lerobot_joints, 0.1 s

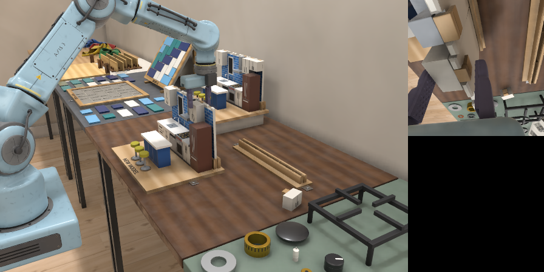R joints -30 44 -35 79 4 77 61, 642 110 210, 0 0 -100, 100 0 0, 50. Torso joints 583. Base. Camera 88 -906 568, 44 82 -38, 88 -48 -2
{"j1.pos": -30.5, "j2.pos": 43.8, "j3.pos": -35.0, "j4.pos": 78.9, "j5.pos": 4.4, "j6.pos": 77.0, "j7.pos": 60.6, "grip.pos": 69, "t1.pos": 583.4, "forward.pos": 0.0, "left.pos": 0.0, "turn_left.pos": 0.0}

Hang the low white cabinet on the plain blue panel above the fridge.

{"j1.pos": -29.5, "j2.pos": 41.7, "j3.pos": -34.9, "j4.pos": 76.1, "j5.pos": 0.6, "j6.pos": 82.2, "j7.pos": 57.7, "grip.pos": 69, "t1.pos": 583.5, "forward.pos": 0.0, "left.pos": 0.1, "turn_left.pos": 0.0}
